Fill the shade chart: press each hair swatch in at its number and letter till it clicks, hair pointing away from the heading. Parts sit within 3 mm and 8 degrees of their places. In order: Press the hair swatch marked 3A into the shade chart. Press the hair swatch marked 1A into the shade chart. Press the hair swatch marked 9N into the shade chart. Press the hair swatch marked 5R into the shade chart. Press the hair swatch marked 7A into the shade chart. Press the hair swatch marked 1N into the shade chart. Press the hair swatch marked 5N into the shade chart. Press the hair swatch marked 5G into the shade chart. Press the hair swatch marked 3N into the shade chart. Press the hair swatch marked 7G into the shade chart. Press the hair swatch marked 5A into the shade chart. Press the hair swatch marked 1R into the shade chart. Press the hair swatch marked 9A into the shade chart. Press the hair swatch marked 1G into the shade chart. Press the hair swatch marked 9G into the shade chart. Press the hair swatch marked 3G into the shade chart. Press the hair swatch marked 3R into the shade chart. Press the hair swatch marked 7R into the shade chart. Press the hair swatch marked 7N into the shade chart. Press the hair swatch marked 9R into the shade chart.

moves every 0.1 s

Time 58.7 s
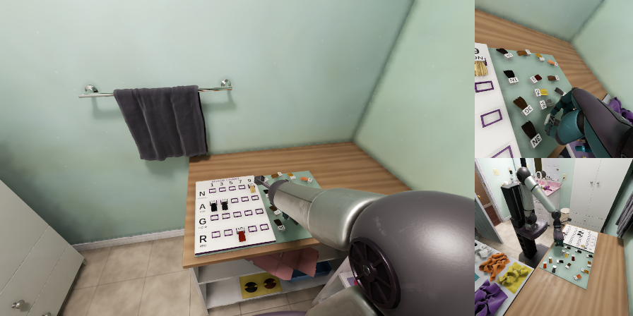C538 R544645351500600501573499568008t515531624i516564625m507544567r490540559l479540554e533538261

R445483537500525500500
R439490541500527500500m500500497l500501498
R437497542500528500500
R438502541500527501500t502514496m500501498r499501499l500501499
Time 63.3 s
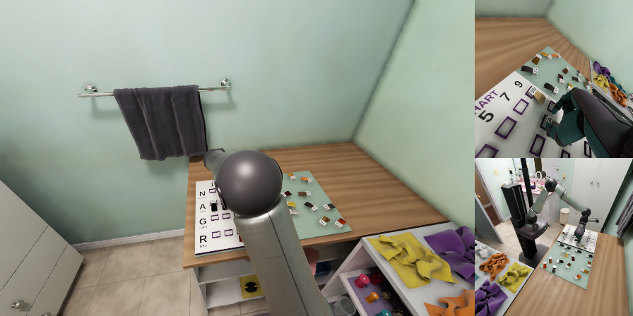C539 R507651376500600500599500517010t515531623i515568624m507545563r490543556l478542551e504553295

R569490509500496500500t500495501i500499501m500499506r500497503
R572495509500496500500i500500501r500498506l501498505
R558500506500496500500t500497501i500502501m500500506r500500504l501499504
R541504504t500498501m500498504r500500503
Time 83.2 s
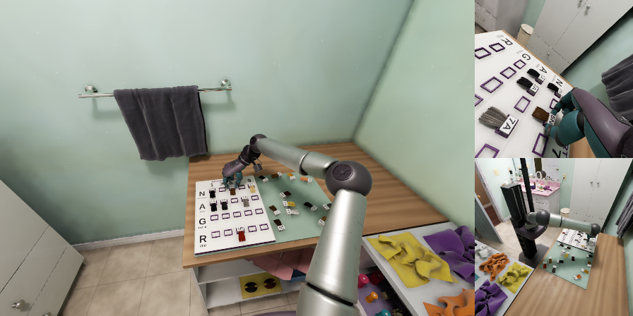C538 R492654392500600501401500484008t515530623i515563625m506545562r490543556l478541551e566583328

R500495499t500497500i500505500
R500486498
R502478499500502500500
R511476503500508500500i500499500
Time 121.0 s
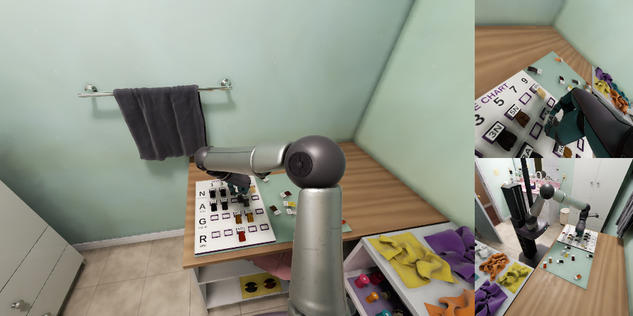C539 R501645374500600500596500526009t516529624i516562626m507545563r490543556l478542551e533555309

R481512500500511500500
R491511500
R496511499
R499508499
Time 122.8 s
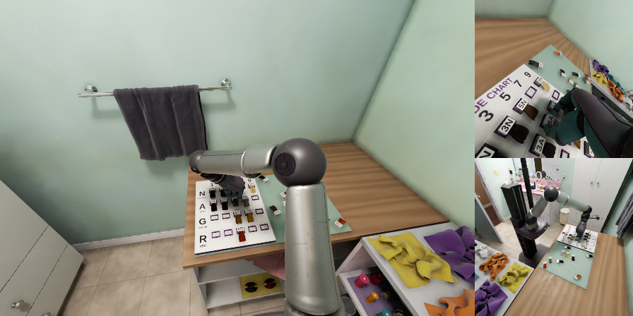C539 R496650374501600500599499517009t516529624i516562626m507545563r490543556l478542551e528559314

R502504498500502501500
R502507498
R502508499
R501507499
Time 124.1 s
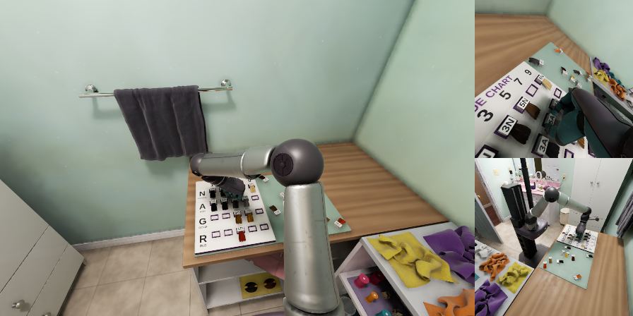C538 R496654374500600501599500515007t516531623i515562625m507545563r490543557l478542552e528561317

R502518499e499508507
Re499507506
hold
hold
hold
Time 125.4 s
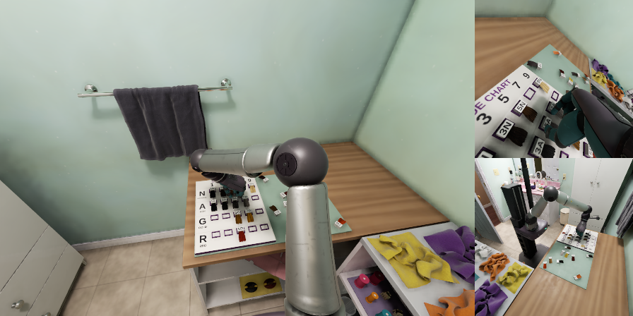C539 R498649375500600500599500517014t516527623i515566625m507545562r490543556l478542551e529559314

R537484528500487500500t500498500i500501500m500498507r500497503l501497503e523494494
R552489540500482500500t500498501i500502500m500498507r500498506l500499504e530495495
R564493549500478500500m500500505r500499504l500499503e535497496
R568497552501477500500m500501504r500500503l500501504e536500498
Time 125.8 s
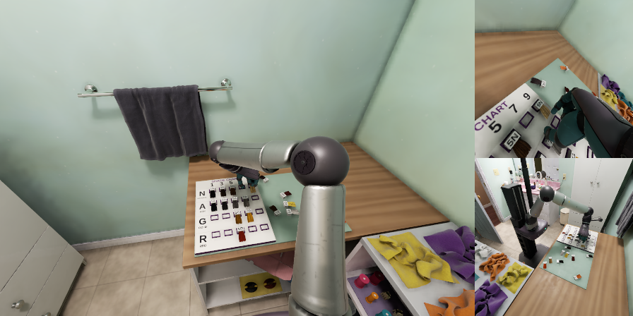C539 R510646385500600499595500531016t515525624i515568625m507543569r490540561l478540555e537557312

R565500549501478500500r500500502l501499504
R557502543501481500500r500500502l501499504
R546504534501484500500m499500502r500500502
R535505526501488500500r500500502
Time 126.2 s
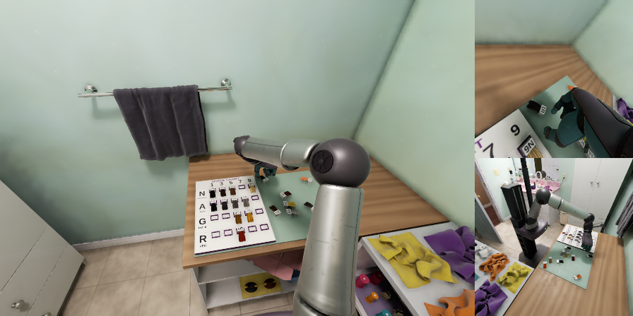C539 R529647400500600499585501553016t516525624i515568625m506544573r490540564l479539559e546558312

R524507517501492500500r500500502
R515507511501495500500m500500501r500500502
R508508506
R504508502
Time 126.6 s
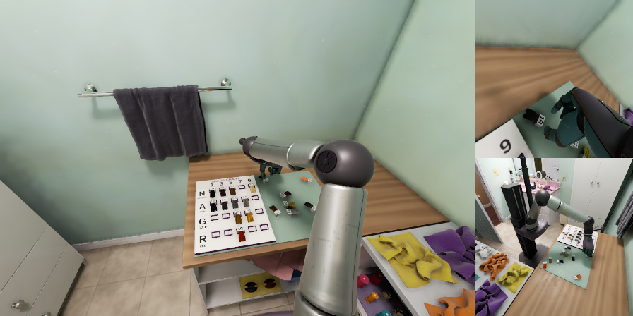C539 R534649404500600500582500557016t516525624i515568625m506544574r490540566l479539559e549560313

R501507500
R500506499
hold
hold
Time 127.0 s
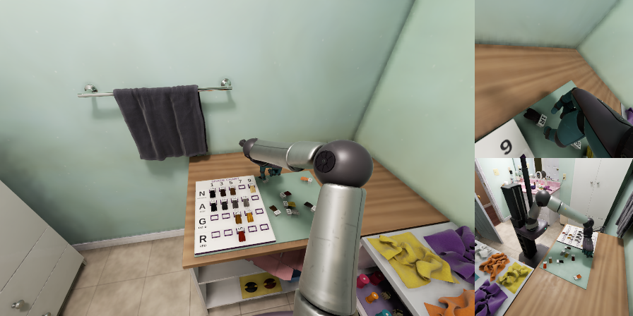C539 R534651404500600500582500557016t516525624i515568625m506544574r490540566l479539559e549560314

hold
R501500499
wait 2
R499505502
R497511505
R496515506e500511513
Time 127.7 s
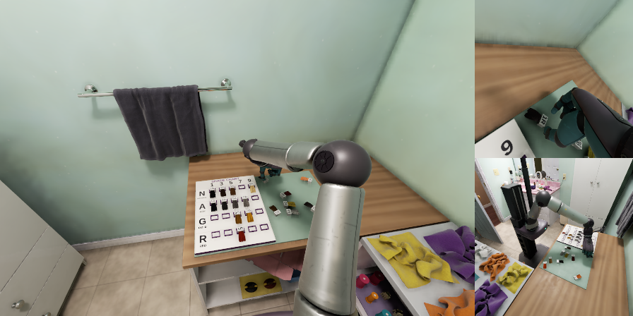C539 R534652404500600500582500557016t516525624i515568625m506544574r490540566l479539559e549561315

R497514504
R499510502
R500506500t500504500i500495500
R500503499
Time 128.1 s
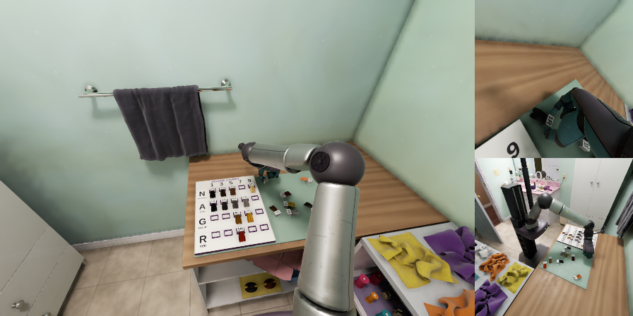C539 R533656406500600500582500557015t516525624i515568625m506544574r490540566l479539559e549564318

R500502499t500504500i500495500
Rt499504500i500495500
Rt500502499i500497499
Rt500507498i501492497m500500499r500500498l500500499
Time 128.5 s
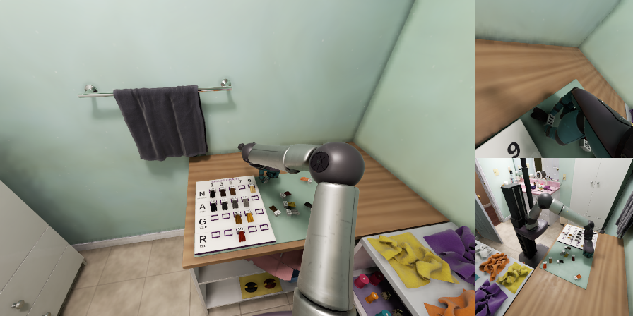C539 R533657406500600500582500557010t515528624i515564626m506544574r490540566l479539559e549564318

Rt501513496i502486495m500500497r500500497l501500497
Rt501515496i502485495
Ri502486496m500500497r500500497
R501498499m500500497r500500497l501501497
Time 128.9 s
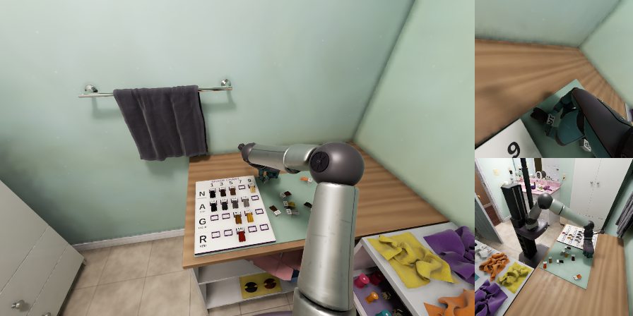C539 R533657406500600500582500557009t515529624i515562625m506544571r490540563l479539557e549564318

R501489499m500500497
R500478498500498500500m500500497r500500497
R495468493500492500500m500500497r500501497l500500498
R490464485500484500500
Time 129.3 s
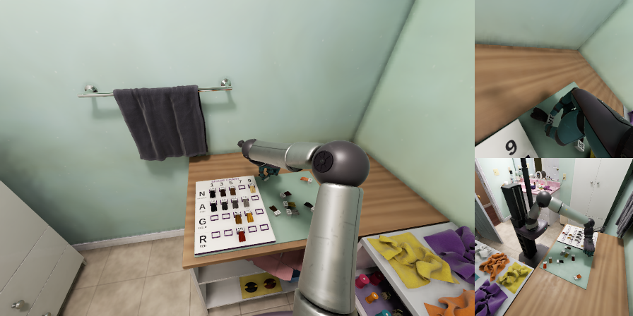C539 R533652405500600500581500559009t515529624i515562625m506544567r490540559l479540554e549562315

R480467472500471500500m500500497r500501498l500500498e511472460
R471473461500458500500e515468450
R465482452500449500500m500500497r499501498l500501499e518469445
R461489448500443500500e518473445
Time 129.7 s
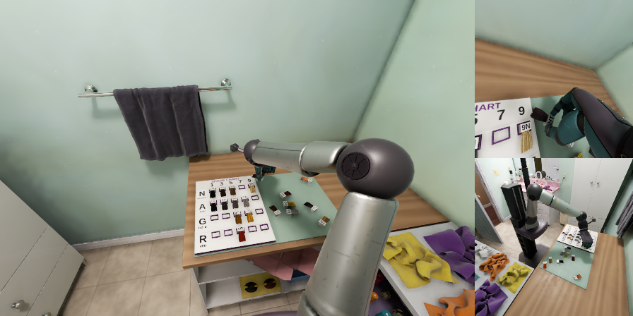C539 R524643394500600500547500588009t515529624i515562625m506544564r490541557l479540552e553552302

R459495445500441500500e521480450
R459498445500440500500m500501499r500502499l500501499e527489457
R459500444500440500500e539500469
R459500445500440501500e556515483
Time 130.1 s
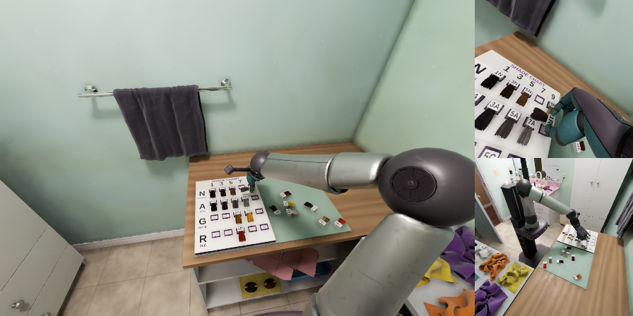C539 R513642379501600499494501600009t515529624i515562625m506545563r490543556l478541551e560547288

R459499445500440501500e571532498
R459497446500440502500
R459495446500440502500
R460495446500439502500
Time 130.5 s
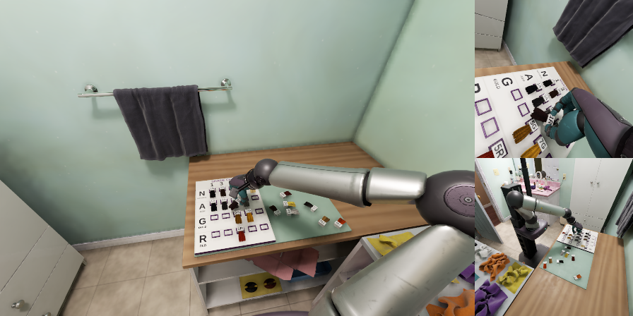C539 R498642360502600499430502572010t515529624i515562625m506545562r490543556l478542551e581558289

R460497446500439502500
R460500446500440502500e532575554
R463504450499446502500e514566554
R468506456499453501500e501556550
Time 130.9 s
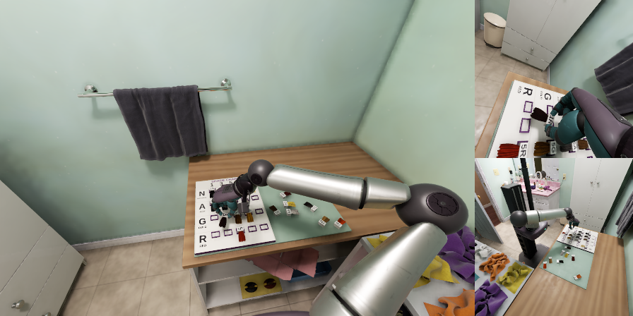C539 R488643346501600501403501525010t515529624i515562625m506545562r490543556l478542551e593579303

R474508465499462501500e493543542
R480509473499471501500
R487511482499480500500
R492512488499488500500
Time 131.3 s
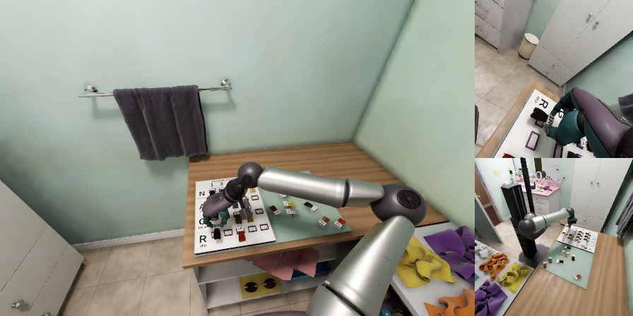C539 R481645337500600500401500489010t515529624i515562625m506545562r490543556l478542551e591590314

R496512493
R498511496
R500509498
R500507499
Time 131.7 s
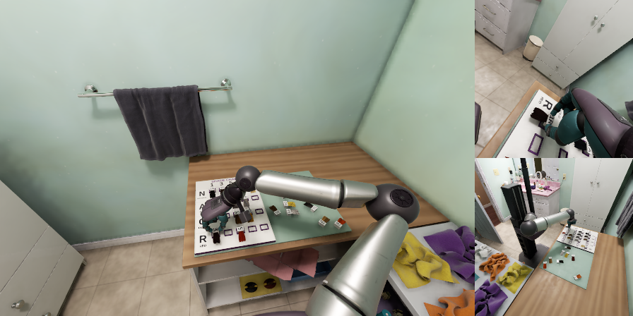C539 R480649335500600499401500484010t515529624i515562625m506545562r490543556l478542551e590592317

hold
hold
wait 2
R500502499
R500505498501501500500
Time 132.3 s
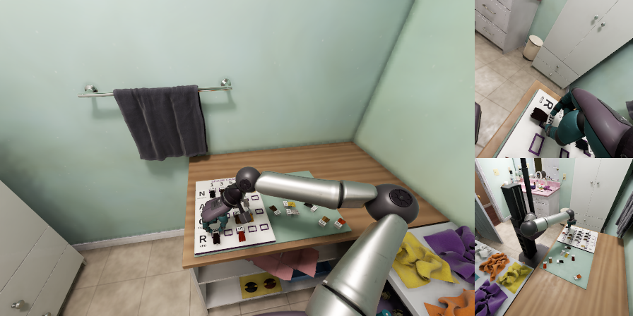C539 R480650336500600499401500484010t515529624i515562625m506545562r490543556l478542551e590593317

R500507498
R500508499
R500507499500501500500
R500505499
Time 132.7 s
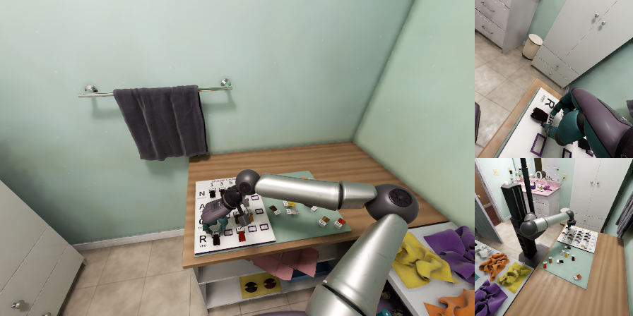C539 R479653335500600500401500485009t515529624i515562625m506545562r490543556l478542551e590593317

R500503499
hold
Rt502515496
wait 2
R500503499t503525490i504476490m500499501r500500501l500500501
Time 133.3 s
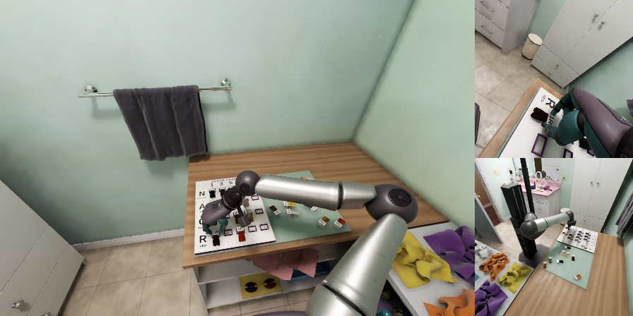C539 R479653335500600500401500486009t515530624i515562625m506545562r490543556l478542551e590593317

R500506499t506539481i508464480
R500509499t506541478i509461477
R501512499t506542478i509460477
R501515499m500501500r500500499
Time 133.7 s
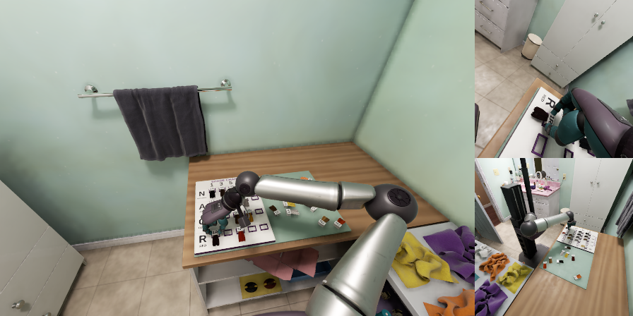C538 R479654336500600500401500486007t516531623i515562625m506544563r490543557l478542552e590593317

R501516499t505541479l501500499
R500516499
hold
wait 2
R500508499t502522492i504478491
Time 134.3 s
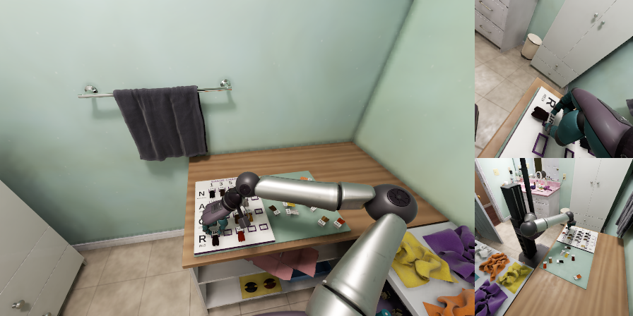C538 R479654336499600500401499486007t516531623i515562625m507545563r490543556l478542551e589593318

R500502499t500501500i500499500e501503501
R500499499t500498500i500502500
R501496499t500497500i500504500
R500487499t500497500i500504500
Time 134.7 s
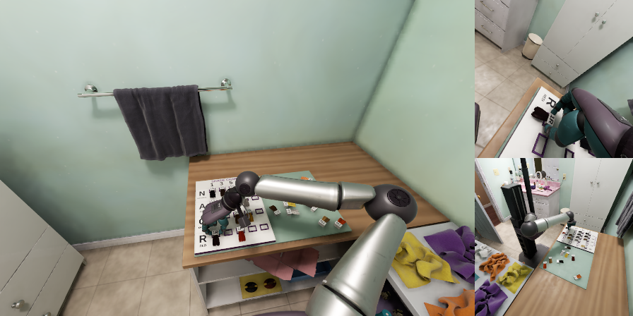C539 R479654335500600500401500485013t516528624i515565625m506545563r490543556l478542551e590593317

R502479499500501500500
R511477502500507500500t500497500i500501500m500500501r500500501l500500501
R523480507500515500500t500498500m500499505r500498504l500499503
R544485514500528500500i500501500m500500506r500499503l501497504e532479449
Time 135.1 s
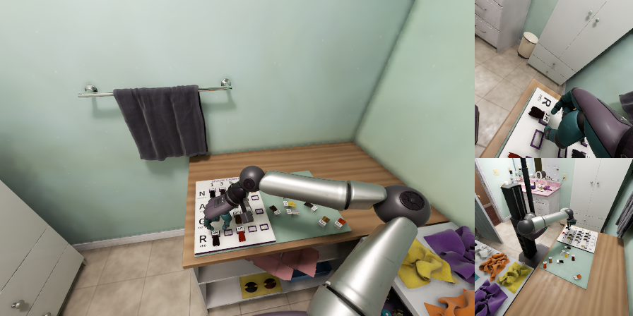C539 R483647337500600500400500494016t516525624i515567625m507545566r490542558l478541552e592590313

R563489520500540500500t500500501m500499504r500498506l501498505
R577493525500549500500m500500502r500499505l500499503
R584496527500553500500m500500502r500500504l500500502
R586498528500555500500r500500502l500500502e508457409
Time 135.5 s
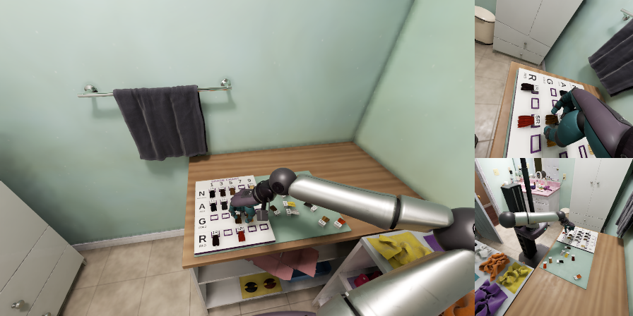C539 R506645345500600500410500543016t516525624i515569625m507544570r490541564l478539556e603580290

R587500528500556500500m500500502r500500502e492453416
R588501528500557500500m500500502l500500502e476449427
R587502527500556499500m500500502r500500502e461446442
R579502525501551499500m500500502l500500502
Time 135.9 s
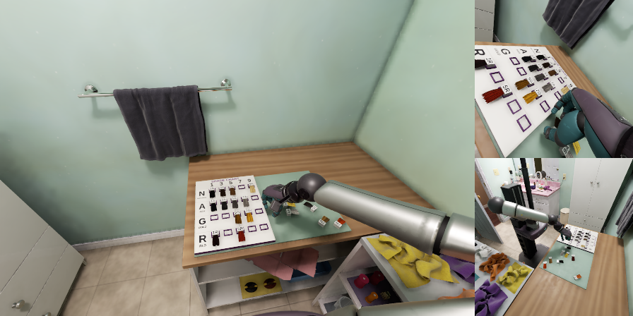C539 R529645353499600499444500583016t516525624i515569625m507544572r490541565l478539558e599566266

R568503522501544499500
R554504518501535499500m500500502
R542504514501527499500
R529505509501518499500m500499501
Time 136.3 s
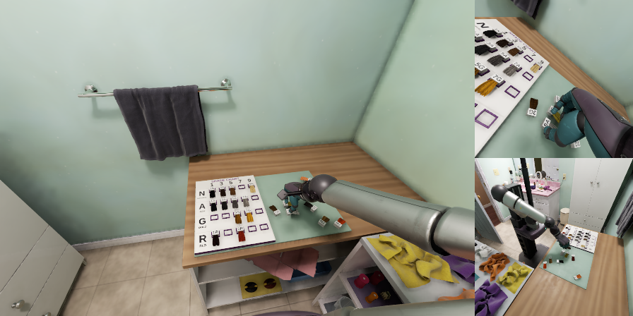C539 R549647360500600500486500599016t516525624i515569625m507544574r490541566l478539560e585553260

R518506505500511499500
R509508503500506500500
R503509501
R501508500
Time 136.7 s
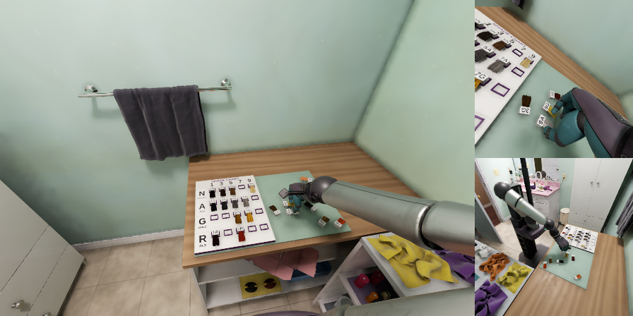C539 R553649361500600500493500600016t516525624i515569625m507543574r490541566l478539560e580550262

R500506499
hold
R500502499
hold
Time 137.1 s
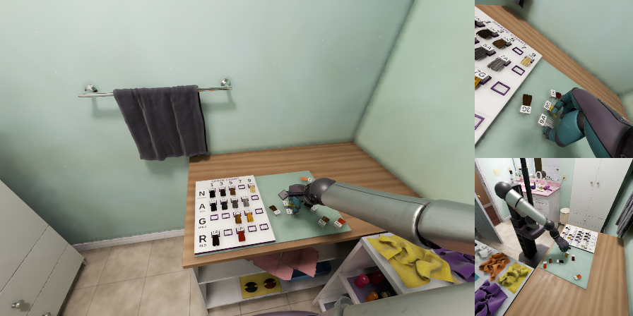C539 R553651361500600500493500600016t516525624i515569625m507543574r490541566l478539560e579550263

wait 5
R499500500
hold
hold
hold
